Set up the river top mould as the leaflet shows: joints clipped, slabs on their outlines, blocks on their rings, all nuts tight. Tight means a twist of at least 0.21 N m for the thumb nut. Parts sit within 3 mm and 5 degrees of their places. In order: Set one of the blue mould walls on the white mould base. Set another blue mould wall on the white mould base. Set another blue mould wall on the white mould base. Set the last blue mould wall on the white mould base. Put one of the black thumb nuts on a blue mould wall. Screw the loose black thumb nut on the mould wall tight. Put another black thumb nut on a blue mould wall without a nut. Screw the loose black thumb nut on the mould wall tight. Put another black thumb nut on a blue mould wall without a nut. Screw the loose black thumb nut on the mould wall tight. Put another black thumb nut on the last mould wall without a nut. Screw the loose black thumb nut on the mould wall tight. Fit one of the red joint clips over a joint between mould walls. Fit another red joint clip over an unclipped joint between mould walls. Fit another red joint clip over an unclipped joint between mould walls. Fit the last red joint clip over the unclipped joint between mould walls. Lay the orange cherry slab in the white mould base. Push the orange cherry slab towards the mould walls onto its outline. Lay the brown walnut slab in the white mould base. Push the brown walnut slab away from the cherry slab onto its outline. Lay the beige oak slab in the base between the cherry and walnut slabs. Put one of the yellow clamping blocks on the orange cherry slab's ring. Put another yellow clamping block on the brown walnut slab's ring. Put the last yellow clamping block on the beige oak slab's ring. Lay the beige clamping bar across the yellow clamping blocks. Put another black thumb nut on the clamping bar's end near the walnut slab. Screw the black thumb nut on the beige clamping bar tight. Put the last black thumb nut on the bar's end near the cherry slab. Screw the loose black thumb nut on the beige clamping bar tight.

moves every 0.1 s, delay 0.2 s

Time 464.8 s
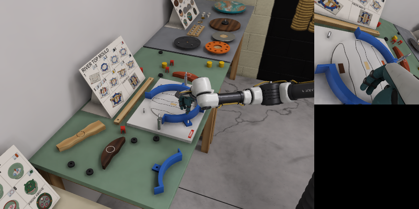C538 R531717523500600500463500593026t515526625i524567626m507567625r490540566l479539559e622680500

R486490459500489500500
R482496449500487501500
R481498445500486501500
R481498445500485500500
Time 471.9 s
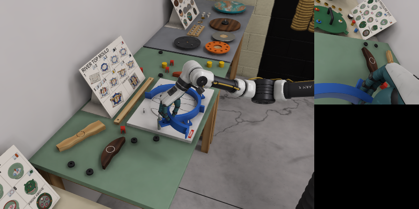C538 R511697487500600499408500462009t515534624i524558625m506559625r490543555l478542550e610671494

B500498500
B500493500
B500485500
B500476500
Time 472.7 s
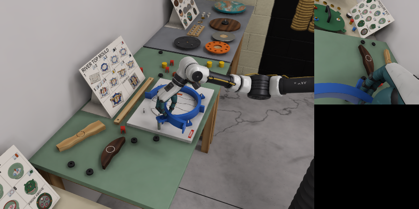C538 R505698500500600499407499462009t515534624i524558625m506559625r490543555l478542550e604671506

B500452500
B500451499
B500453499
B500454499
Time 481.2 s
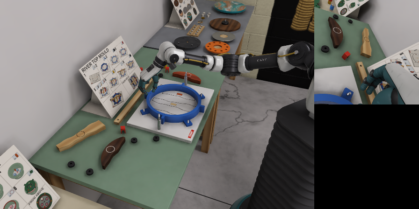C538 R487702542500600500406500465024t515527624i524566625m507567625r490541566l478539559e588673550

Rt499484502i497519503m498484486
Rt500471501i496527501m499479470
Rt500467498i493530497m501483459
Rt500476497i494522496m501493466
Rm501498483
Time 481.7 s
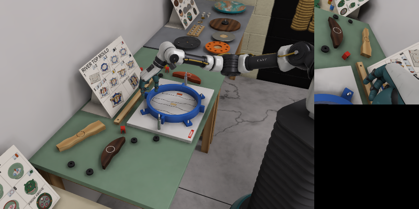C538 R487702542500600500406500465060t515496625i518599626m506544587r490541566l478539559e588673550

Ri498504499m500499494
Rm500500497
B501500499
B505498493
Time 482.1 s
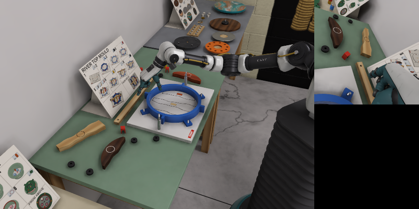C538 R487702542500600500406500465071t515488623i515605624m506543575r490541566l478539559e588673550

B512495480
B521490466
B530486453
R497500499 B537483442
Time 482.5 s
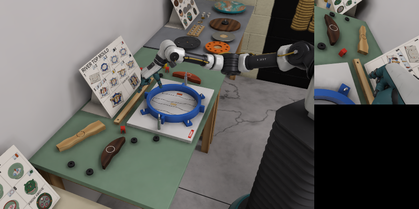C538 R488702551500600500405500470071t515488623i515604624m506544575r490541566l478539559e587673554

B542481434
B545479429
B545478428
B545478429
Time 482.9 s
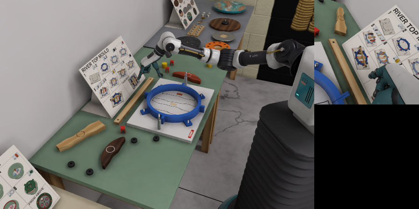C538 R487702583500600500401500488071t515488623i515604624m506544575r490541566l478539559e586673567

B542480433
B537483440
B532485449
B524489462
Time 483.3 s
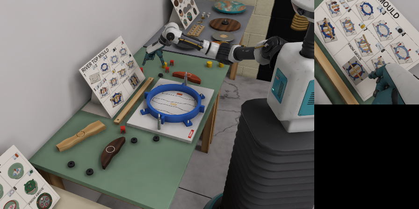C538 R495703620500600500400500510071t515488623i515604624m506544575r490541566l478539559e589672582

B515494477
hold
hold
hold
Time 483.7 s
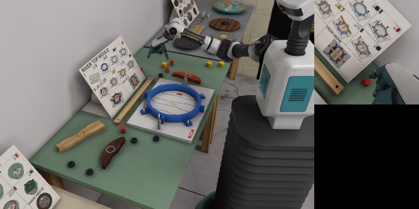C538 R499703630500600500401500515071t515488623i515604624m506544575r490541566l478539559e591672588

hold
hold
hold
hold
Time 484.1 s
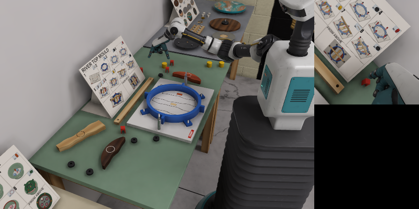C538 R499702629500600500401500515071t515488623i515604624m506544575r490541566l478539559e590673587

hold
hold
hold
hold
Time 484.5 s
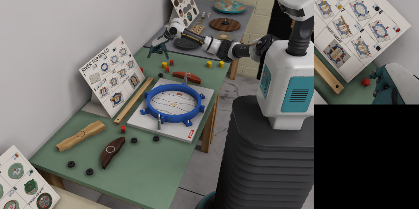C538 R499702629500600500401500515071t515488623i515604624m506544575r490541566l478539559e590673587

hold
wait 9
R506501507500505500500t501511501i500493501
R511507515500510500500t501516501i500488501
R512522516500511500500t500515501i500488501
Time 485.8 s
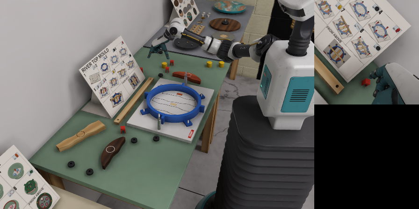C538 R500703631500600500402500519062t515494624i515599626m506544575r490541566l478539559e591672587

R509536511500508501500t500513500i500493499
R505545504t500514500i500492499
R502544501t500513500i500490500
R501536498t500505500i500489500
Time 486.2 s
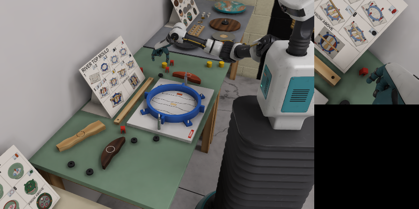C538 R503715635500600500404500528041t515510624i515588626m506544575r490541566l478539559e594676586

R501527498t500502500i500495500
R501514498t500502500i500495500
Rt500501500m500500499
R501498499t500509499i500489499m500500497r500500498l501501498
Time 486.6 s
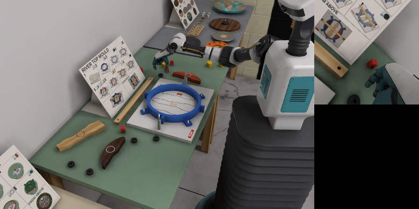C538 R503727635500600500404500528029t515517624i515578626m506544575r490541566l478539559e592680583

Rt500503499i500496499m500500499r500499500l501500500
Rt500499500i500501500m500500501r500500501
R501499499l500500501
R501501499
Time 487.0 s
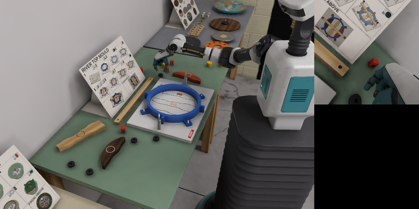C538 R503727635500600500404500528022t515521624i515573625m506543573r490540566l479539559e592680583

R501503498
R501504498
R501505498
R501505499
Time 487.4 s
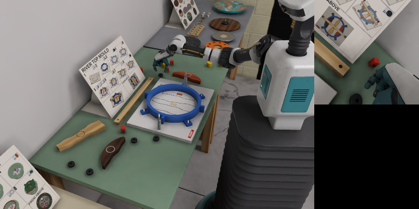C538 R503729635500600500404500528026t515518624i515575626m506544574r490541566l479539559e592681582

R501504499
R501503499
R501503498
R501504498
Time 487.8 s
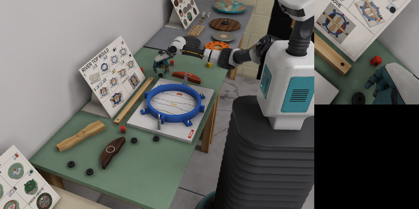C538 R503732635500600500404500528026t515518624i515575626m506544574r490541566l479539559e591682582

R502505499
R501505499
R501504499
R501503498
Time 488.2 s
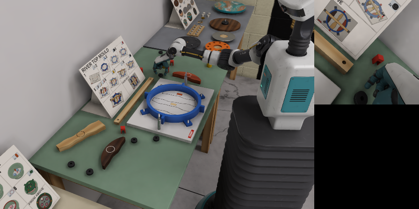C538 R503734635500600500404500528026t515518624i515575626m506544574r490541566l479539559e591682581

R501504498
R501505498
R501503499
R502498498
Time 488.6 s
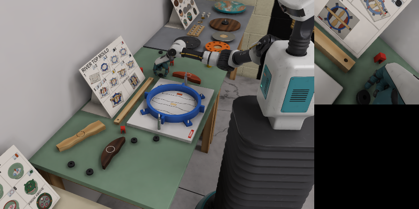C538 R503736635499600500404499528026t515518624i515575625m506544574r490541566l479539559e590683580

hold
R501498499
hold
Ri499501500
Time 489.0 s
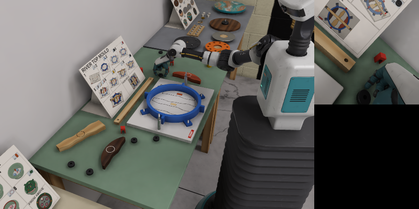C538 R503736635499600500404500528026t515518624i515575625m506544574r490541566l479539559e590683580

hold
Rt500506500i500495500
Rt500505500i500495500
Rt500505500i500495500
R501498499500500499500t500504500i500494500
Rt500504500
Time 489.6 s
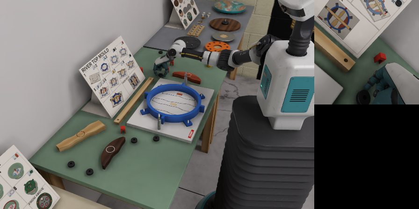C538 R503736635499600500404500528020t515522624i515572626m506543574r490541566l479539559e590683580

Rt500504500i500494500
Rt499504500i500494500
Rt499504500i500494500
Rt500502500i500495499
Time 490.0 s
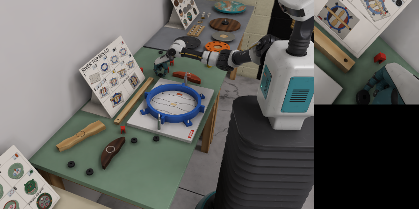C538 R503736635500600500404500528014t515526625i515567626m506543574r490541566l479539559e589683580

Rt501508498i501491497m500500498r500500498l500500499
Rt502513496i502486495m500500497r500500497l500500497
Rt502515496i503486496m500500497l501500497
R501492498t501516496i502485496m500500497r500500497
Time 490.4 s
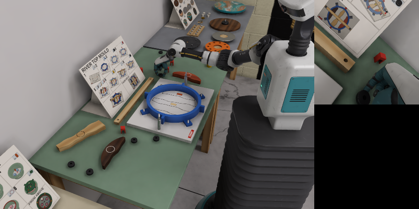C538 R503736635500600500404500528012t515527624i515565625m506544573r490541565l479539558e589683580

R501480498m500500497r500500497l501501498
R501466495501498500500m500500497l500500498
R501456486500494500500m500500497r500500497l500500498
R501457473500488500500m500500497l500500498
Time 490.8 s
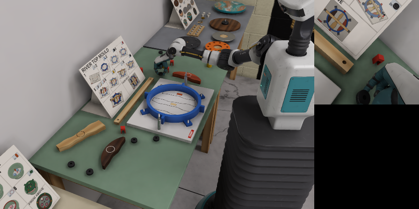C538 R503730635500600500404500527012t515527624i515565626m506544569r490540561l479540555e592681582

R502469457500481500500
R502484446500476500500m500500497r500501497l500501498
R501493440499473500500
R501497441499473500500
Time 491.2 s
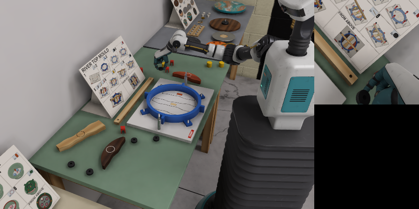C538 R503718617500600501400500500012t515528624i515565626m506544565r490541558l479540553e600678587

R501498443499473500500m500501498r500501499l500501499
R501502451499477500500
R500508464499484500500
R500512478499491500500r499501499
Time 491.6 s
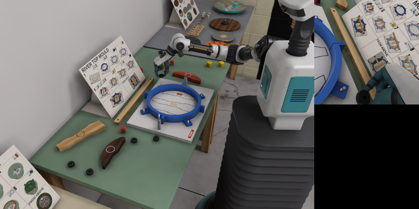C538 R503718599500600501404501471012t515528624i515565626m506545563r490542557l478541551e602679586

hold
hold
hold
R501498499
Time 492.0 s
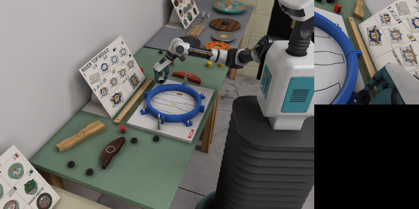C538 R503722594500600500407501463012t515528624i515565626m506545563r490543556l478542551e601683584

R501500499500499500500
R500503498
R500505498
R500505498
R501504499
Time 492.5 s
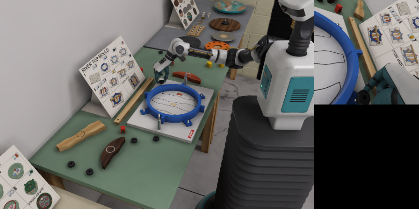C538 R503723594500600500407501462012t515528624i515565626m506545563r490543556l478542551e601683583

R501504499
R501504499
R501505499
R500504499
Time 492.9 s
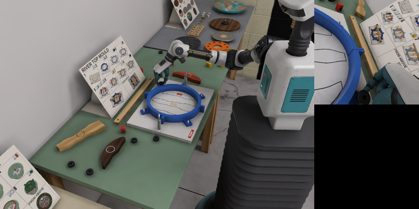C538 R503725594500600500407501462012t515528624i515565626m506545563r490543556l478542551e601684582

R500502499
hold
R501499499
hold
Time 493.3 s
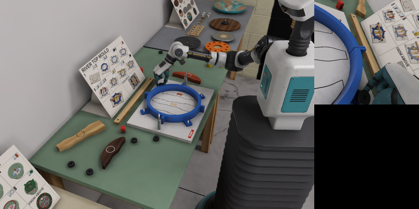C538 R503727594500600500407500462012t515528624i515565626m506545563r490543556l478542551e601685582

Rt501513497i502487497
Rt501505499i501495499m500500501r500500501l500500501
Rt500495500i500504500m500500502r500499502l500499502
Rt498495500i502504500m500500503r500499503
Rt492498500i508502500m500500503l501499502
Rt486503500i513497500r500500502l501500502
Rt485507500i514493500m500500502
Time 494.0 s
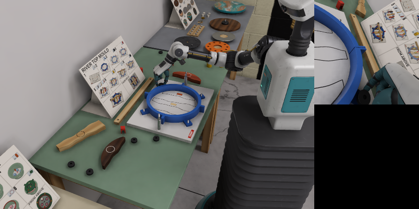C538 R503727594500600500407501462018t514524624i516569626m506545565r490541559l478541553e601685582

Rt491508500i509492500r500500501
Rt499510500i501491499m500500502r500500501l500500501
Rt507512499i495489497
Rt510513498i493487496r500500501
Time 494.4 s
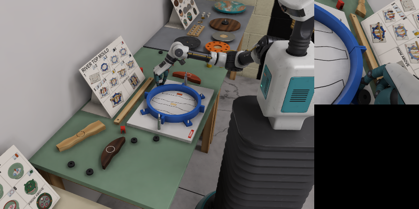C538 R503727594500600500407501462008t498530625i532562626m506545567r490542560l478541555e601685582

Rt511507499i494491497
Ri494491497
Rt511507499i493491497l501500501
Rt511508498i493491496m500500501
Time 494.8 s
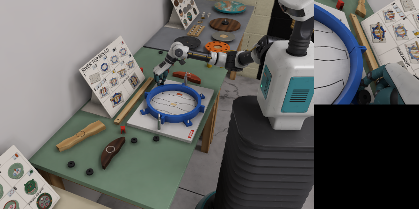C538 R503727594500600500407500462003t501534624i529560626m506545569r490542561l478541556e601685582

Rt512509498i493491496r500500501
Rt513510497i494490496
Rt512511496i494489496
Rt511513496
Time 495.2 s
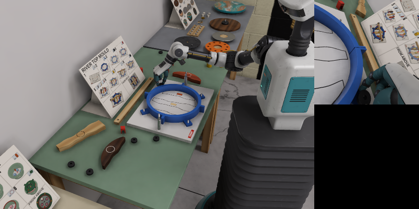C538 R503727594500600500407500462009t506530625i522564626m506545569r490542562l479541556e601685582

hold
Rt503499500i498501500
Rt501496500i499504500
Ri500504500
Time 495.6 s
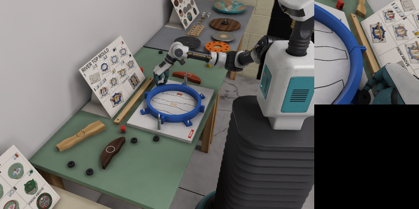C538 R503727594500600500407500462013t514527625i516565626m506545569r490542562l479541556e601685582

Rt495498500i505502500
Rt489502500i511499500
Rt484506500i514494500
Rt487508500i512493500
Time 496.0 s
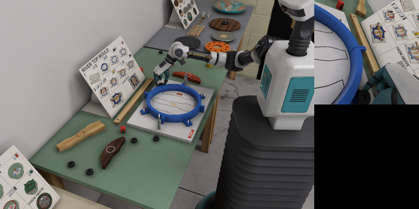C538 R503727594500600500407500462018t512524625i519569626m506545569r490542562l479541556e601685582

Rt495509499i504491499
Rt505512499i497489498
Rt510513498i493487496
Rt511508500i493490497
